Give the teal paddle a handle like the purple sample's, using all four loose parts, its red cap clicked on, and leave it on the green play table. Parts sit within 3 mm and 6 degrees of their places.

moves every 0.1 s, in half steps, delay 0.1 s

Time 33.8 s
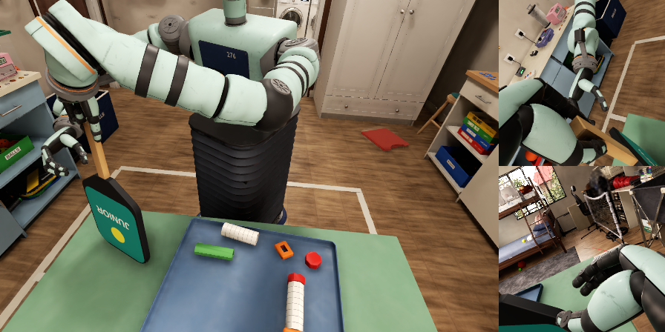C539 R406597365575534443440500420030t513518605i518560605m504561606e370578479 L429568352500600501580500440009t515478604i513450605m506462554e510550356

R552518470 L494498489
R550518471
R542514473
R530510480
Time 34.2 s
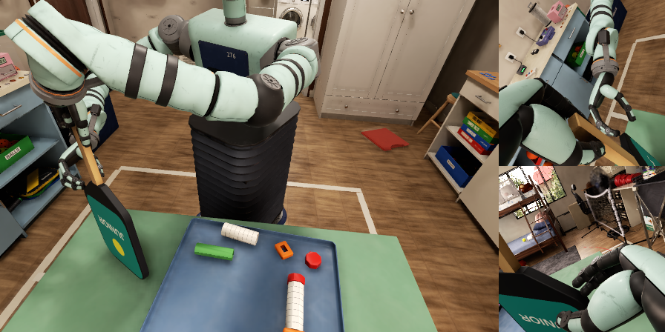C539 R416602359575534443439500420030t513518605i518560605m504561605e376589473 L427568349500600500580500440009t513478604i513449606m506462554e507549357

R517504489
R510500497
hold
hold
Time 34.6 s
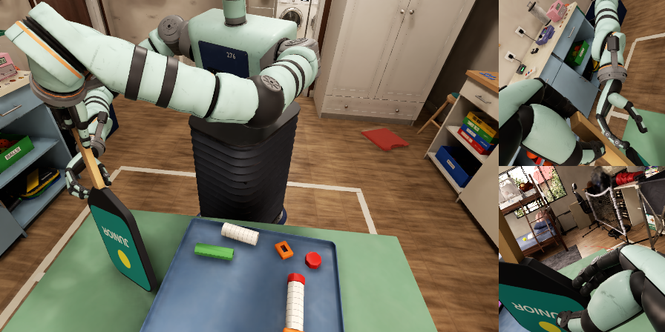C539 R421604355575534443439500420030t513518605i518560605m504560605e379592469 L427568349500600500580500440010t513478604i513449606m506462554e507549357

Rm500501500
hold
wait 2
R504496503
R506494503
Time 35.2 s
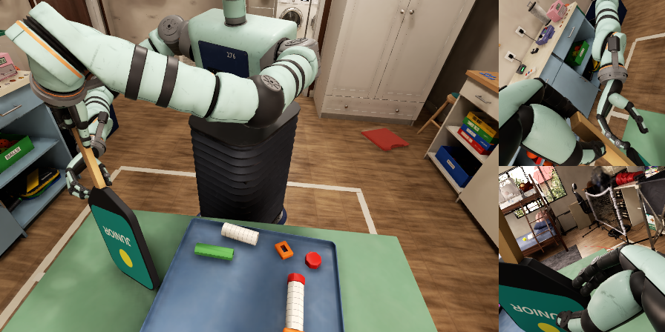C539 R421604355575534443439500420030t513518605i518560605m504560605e380592469 L427568349500600500580500440010t514478604i513449606m506462554e507549357

hold
hold
hold
L504494503t500490498i502510497
R501496502 L504492503t500485496i503515495
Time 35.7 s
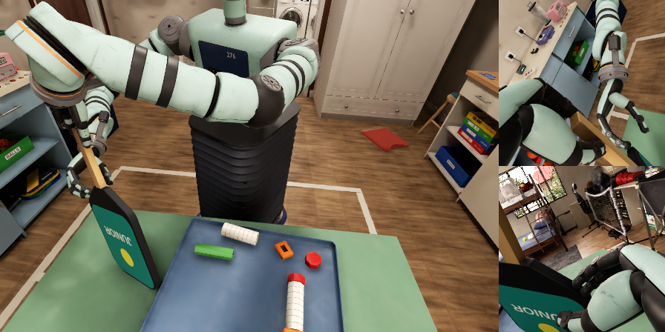C539 R421604355575534443439500420030t513518605i518560605m504560605e380592469 L427568349500600500580500440010t514478604i513449606m506462554e507549357

R499496503 L502488504t500482495i503517493
R497494506 L501486502m500500499
R492492511m499502501 L501488502
R487492514 L502490504
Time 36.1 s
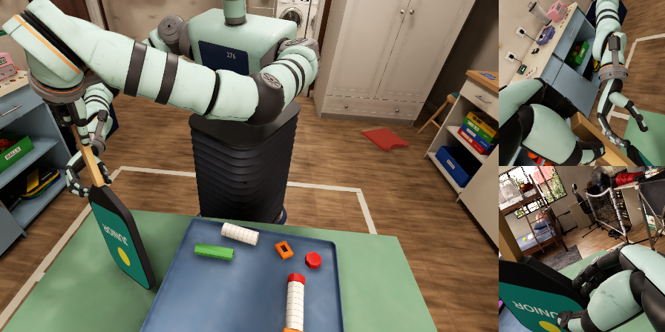C539 R420603356575534443439500420030t513518605i518560605m503561605e378591470 L427566349500600500580500440009t513477604i513450605m506462553e507548357

R485490515 L502492504
R485488515m500501500
R483488516
R483488516
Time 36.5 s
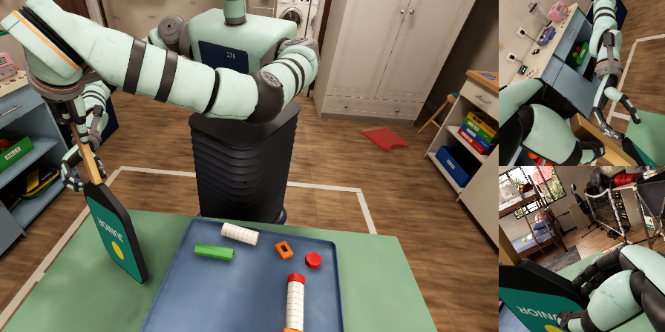C539 R416602359575534443439500420031t513518605i518560605m503562606e376589473 L427566349500600500580500440009t512478604i513450605m506462553e507548357

R483488516m500499500
R483488516 Lt502482494i502515495
R483488516
R483488516
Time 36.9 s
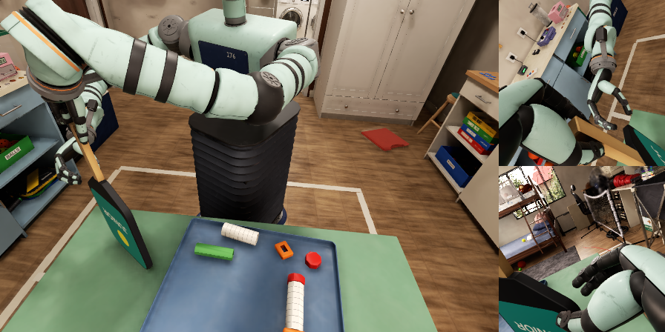C539 R412600362575534443439500421031t513518605i518560605m503561605e373586476 L427566349500600500580500440009t512478604i513450605m506462553e507548357

R485488515
R489490513
R494492510
R497494506
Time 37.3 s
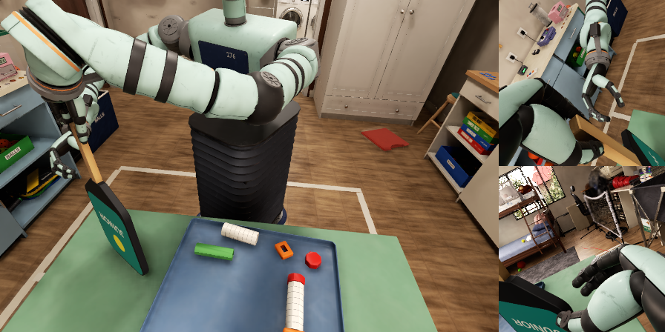C539 R408598365575534443439500420031t513518605i518560605m503561605e371582480 L427566349500600500580500440008t512477604i513450606m506462553e507548357

hold
hold
hold
hold
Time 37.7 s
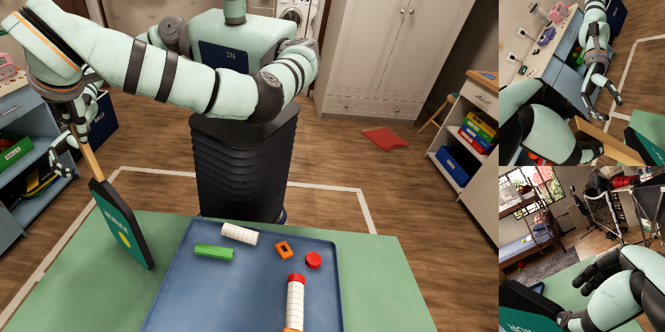C539 R408598365575534443439500420031t513518605i518560605m503561605e371581480 L427566349500600500580500440008t512477604i513450606m506462553e507548357

hold
L505496504t503483495i503516494
hold
hold
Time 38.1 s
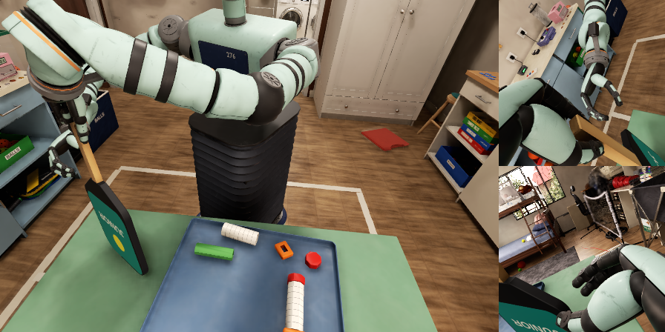C539 R408598365575534443439500420031t513518605i518560605m503561605e371581480 L427566349500600500580500440008t512477604i513450606m506462553e507548357

hold
Rt500495500i500505500m501505500 L503498501
Rt500494500i500506500m501506500 L503502501
Rm500505500 L504502503
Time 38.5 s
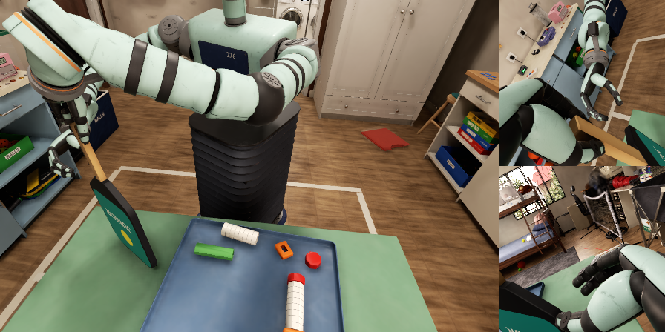C539 R408598365575534443439500420038t513514605i518564606m504565605e371581480 L427567349500600500580500440008t513477604i514450606m506462553e507548357

L504502503
L506502494
L510502485
R503498501 L516502475
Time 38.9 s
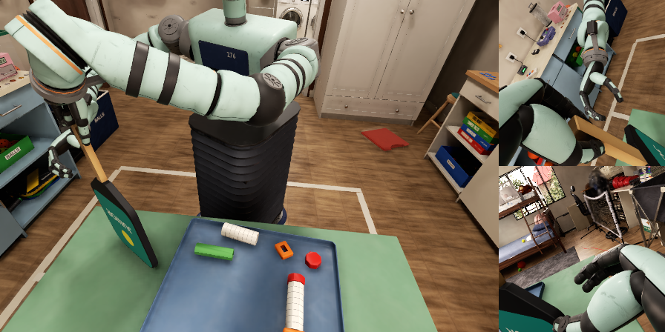C539 R408598365575534443439500420042t513512605i518566606m503567605e371581480 L428567348500600500580500440008t513477604i514450606m506462553e508549357

L520504469
L523504466
R504496498 L522504468
R506496490 L518504475
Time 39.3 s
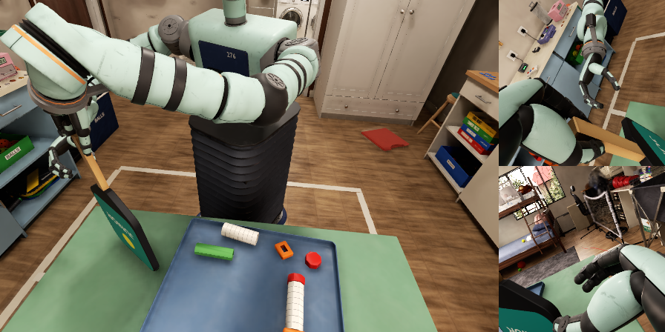C539 R408598365575534443439500420042t513512605i518566606m503567605e371581480 L432567341500600500580500440008t513477604i514450606m506462553e509548357

R512498480500502500500 L514504484
R519498467 L508502494
R523500458498502501500 L504500498
R529504456498502501500
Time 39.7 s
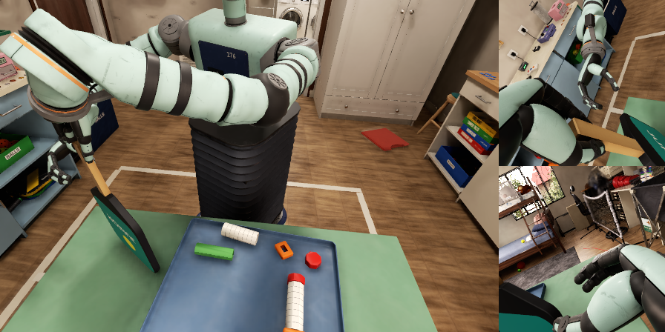C539 R411598359574534443439500421042t513512605i518566606m503567605e373583475 L433568338500600500580500440008t513477604i514450606m506462552e509548356

R534506457
R540510461
R543514466
R540514472 L504500503
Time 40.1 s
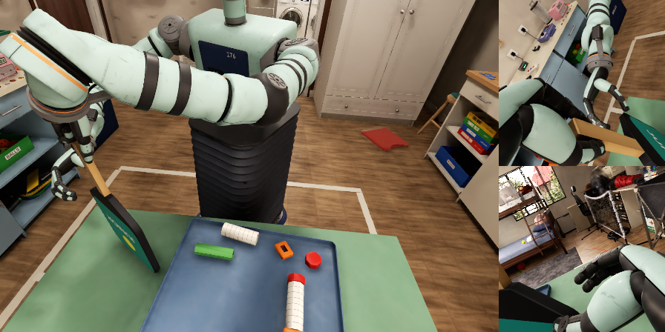C539 R418601350574534442439500421042t513512605i518566606m503567605e379588466 L433568338500600500580500440008t513477604i514450606m506462552e509548357

R537512476
R530510480
R522506486
R514502493
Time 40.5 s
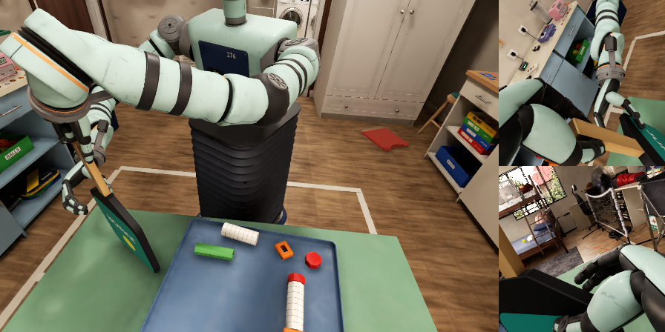C539 R426604344574534442438500421042t513512605i518566606m503567605e386593458 L433568338500600500580500440008t513477604i514450606m506462552e509548357

R507500496
R504498500
hold
hold
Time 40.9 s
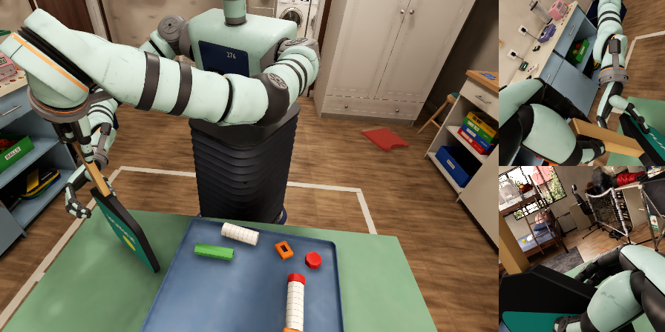C539 R427605343574534442438500421042t513512605i518566606m503567605e387594458 L433568338500600500580500440008t513477604i514450606m506462552e509548357

R506496506 L504502503
R509496513 L506504506
R515496519 L508504511
R517498523 L513504516
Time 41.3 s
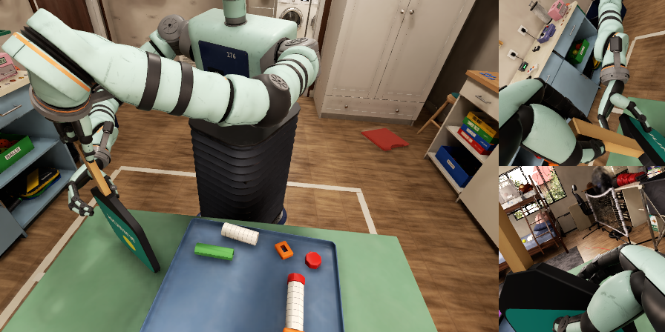C539 R428604345574534442438500421042t513512605i518566606m503567605e387595459 L434568338500600500580500440008t513477604i514450606m506462552e510548356

R515496519 L515504519
R512496514502498499500 L515504519
R506498508 L513504516
R502498504500500500500 L508504511
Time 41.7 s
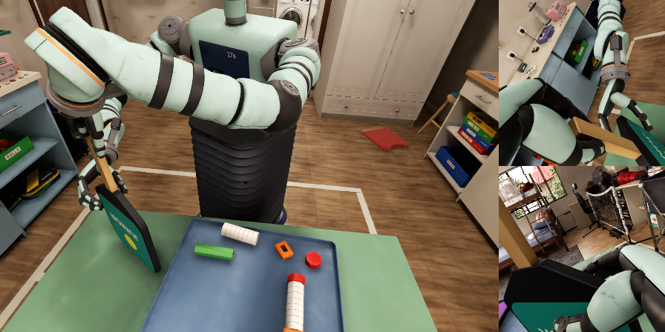C539 R431604348574534442439501421042t513512605i518566606m503567605e387597461 L437568342500600500580500440008t513477604i514450606m506462552e515550355

L506504506
hold
hold
R502496499t500505500i500497500m500497500
R502496499500498500500t500507500i500495500m500495500
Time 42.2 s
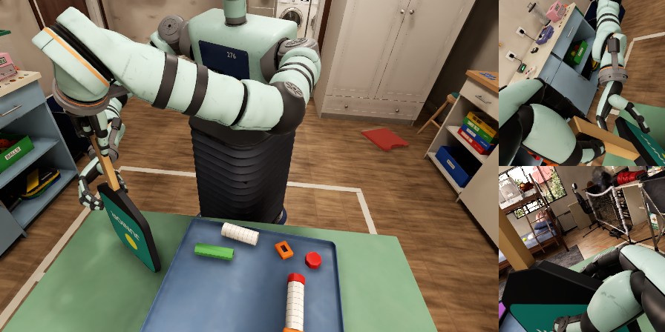C539 R431604348574534442438500421041t513513605i518566606m503566605e387597461 L437568343500600500580500440008t513477604i514450606m506462553e516551354

Ri500494500m500494500
Rt500505500i500494500m500494500
Rt500505500i500494500m500494500
Rt500505500i500494500m500494500
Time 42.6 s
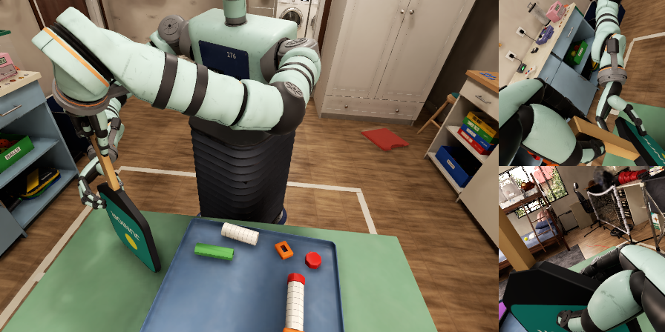C539 R431604348575534443439500421028t513519605i518559606m503560606e387596461 L437568343500600500580500440008t513477604i514450606m506462553e516551354

Rt500505500i500494500m500494500
Rt500505500i500494500m500494500
Rt500505500i500494500m500494500
Rt500505500i500494500m500494500
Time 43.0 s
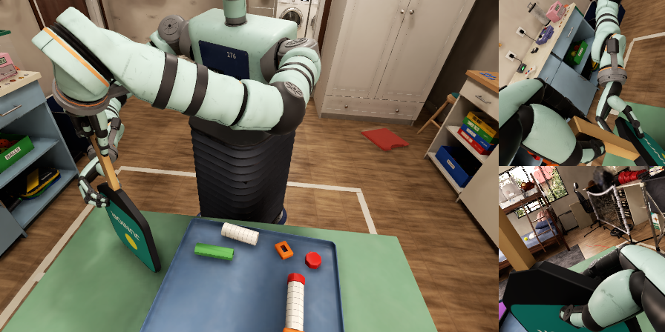C539 R431604348575534443439500421015t513525605i518552606m503552606e387596461 L438568343500600500580500440008t513477604i514450606m506462553e516551354

Rt500506500i500497500m500498500
Rt500508498i500494498m500497499
R503498501t502520492i499487494m501493496
Rt504530485i499479490m501489494
R501500502t504532483i499478489m501488494
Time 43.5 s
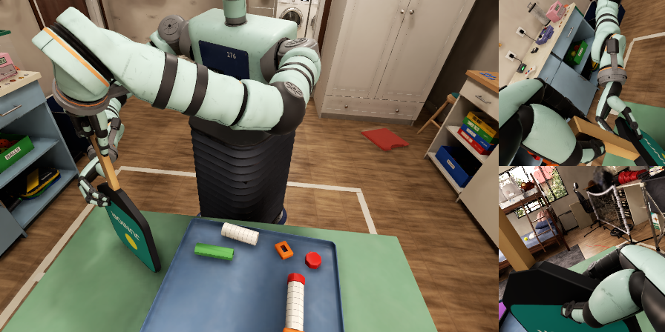C539 R431604348575534443439500421009t513529605i517549605m504550605e387596461 L438568343500600500580500440008t513477604i514450606m506462553e516551354

R501502502t504532483i499477489m500487494
hold
R500502500500500500500
hold
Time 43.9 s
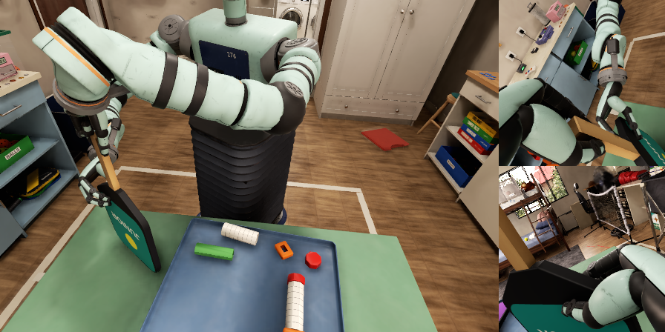C539 R431604348575534443439500421008t513529605i518549606m502549605e387597461 L438568343500600500580500440008t513477604i514450606m506462553e516551354

hold
L501498502
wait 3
L501496502
hold
hold
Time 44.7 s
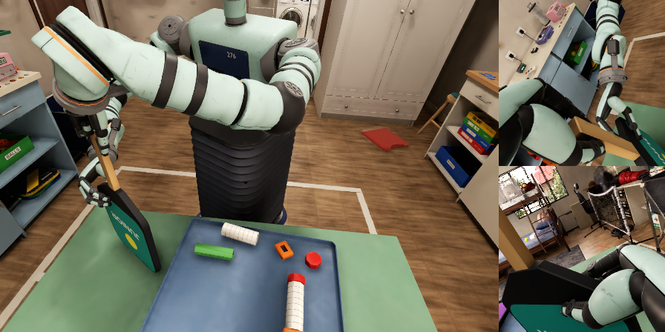C539 R431604348575534443439500421008t514528605i519548605m502549605e387597461 L438568343500600500580500440008t513477604i514450606m506462553e516550354

hold
Lt502483495i502514495
L501498502t501492498i501507498
Lt500501500i500500499
Li500499500
Lt500501500i500498500
Lt500502500i500498500
Lt500503500i500497500
Lt500508500i500490500m500501504
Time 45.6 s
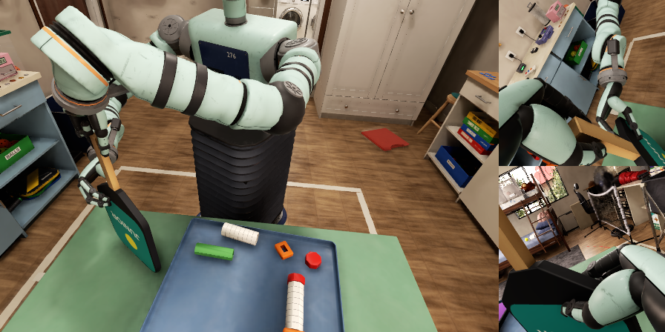C539 R431604348575534443439500421008t514528605i519548605m502549605e387597461 L437568343500600500580500440013t513480605i514447606m506462553e516550354

Lt499512500i499485500m500502506
Rt502532483 Li499486500m500502506
Lt500505500m500500505
Lm500499505
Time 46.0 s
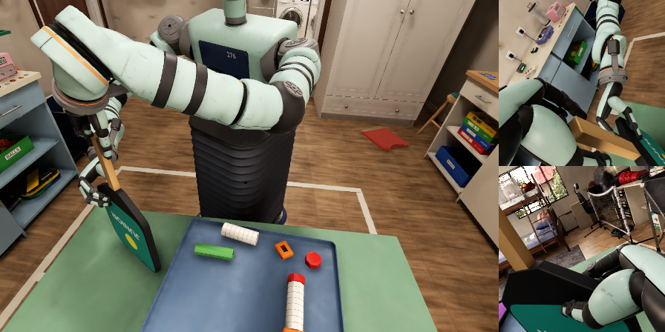C539 R431604348575534443439500421008t513528605i519548605m502549605e387597461 L437568343500600500580500440031t512491605i513431606m506464559e516550354

Lm499499505
L501494502
L501486502m500499503
L505474502502498499500m500499501
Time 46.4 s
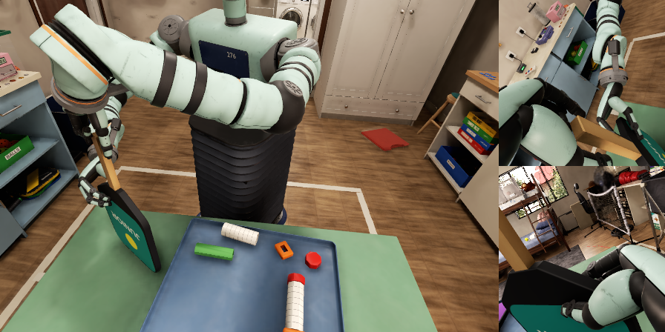C539 R431604348575534443439500421008t513528605i518548605m502549605e387597461 L437567343500600500580500440032t513491605i513430606m505463564e516550354

L510460502504492498500m500500499
L524468503505488497500
L540490504507482496500
L556520504509478495500m500500499
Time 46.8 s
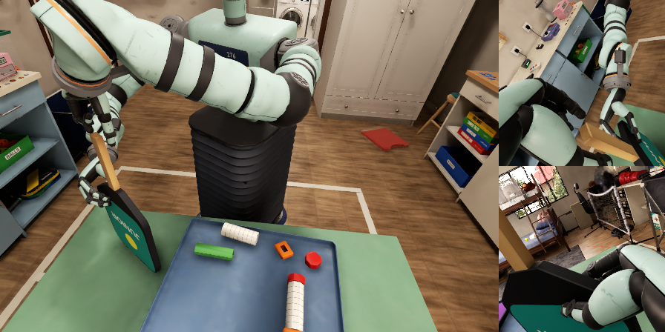C539 R431604348575534443439500421008t513528605i518548605m502549605e387597461 L441561343502600503584500446032t513491605i513430606m505463563e518547354

L570546504511478494500
L576562503512476493500
L577566505513476495500
L578566506513476495500
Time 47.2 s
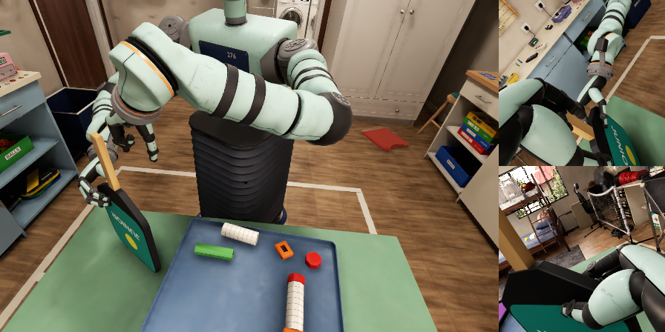C539 R431604348575534443439500421008t513528605i518548605m502549605e387597461 L456572344504599511593500463032t513491605i513430606m505463563e536553352

L579566504513476495500
L579566504512476496500
L577566505512476496500
L577566505514476497500
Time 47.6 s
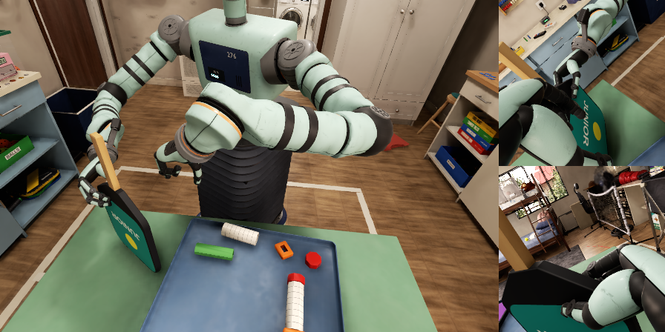C539 R431604348575534443439500421008t513528605i518548605m502549605e387597461 L474587345504598521598500481032t513491605i513430606m505463563e558561355

L577566505512478498500
L577566505512478498500
L577564505513476500500
L577564505513476500500
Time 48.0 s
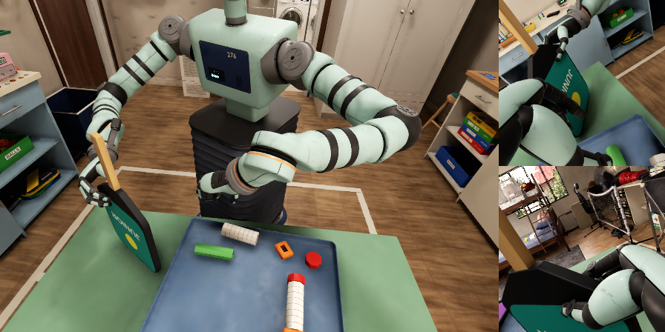C539 R431604348575534443439500421008t513528605i518548605m502549605e387597461 L491603346500595531600501499032t513491605i513430606m505463563e576563363

L576564507512476501500
L576566507512476501500
L577566505512476501500
L577564505512476501500
